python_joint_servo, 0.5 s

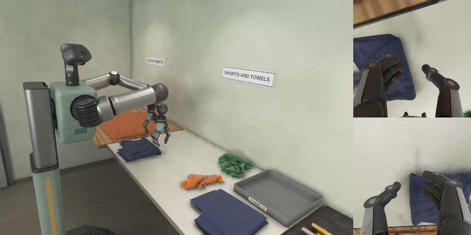R joints 104 7 -114 80 -71 17 -18, 571 -27 100, 0 -2 -100, -100 -1 0, 47, tips 0 -34 145, 23 31 147, 0 31 147, -23 31 147. L joints 103 27 -115 80 -73 15 -56, 615 201 101, 1 0 -100, 95 -32 0, 42, tips 0 31 145, 23 -29 147, 0 -29 147, -23 -29 147. Torso joints 707. Base. Camera -156 -1250 722, 54 79 -30, 83 -55 5
right.servo_j([1.812, 0.119, -1.997, 1.389, -1.243, 0.299, -0.310])
right.gripper.move(0.047)
right.move_thumb(0.000, -0.034, 0.145)
right.move_index(0.023, 0.031, 0.147)
right.move_middle(0.000, 0.031, 0.147)
right.move_ring(-0.023, 0.031, 0.147)
left.servo_j([1.804, 0.471, -2.014, 1.389, -1.272, 0.254, -0.980])
left.gripper.move(0.042)
left.move_thumb(0.000, 0.031, 0.145)
left.move_index(0.023, -0.029, 0.147)
left.move_middle(0.000, -0.029, 0.147)
left.move_ring(-0.023, -0.029, 0.147)
torso.move(0.707)
base.move(0.000, 0.000, 0.000)

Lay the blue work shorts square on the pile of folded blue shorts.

right.servo_j([1.769, 0.008, -1.990, 1.295, -1.228, 0.290, -0.281])
right.gripper.move(0.037)
right.move_thumb(0.000, -0.029, 0.145)
right.move_index(0.023, 0.028, 0.146)
right.move_middle(0.000, 0.027, 0.146)
right.move_ring(-0.023, 0.027, 0.146)
left.servo_j([1.801, 0.564, -2.030, 1.538, -1.241, 0.195, -0.694])
left.gripper.move(0.043)
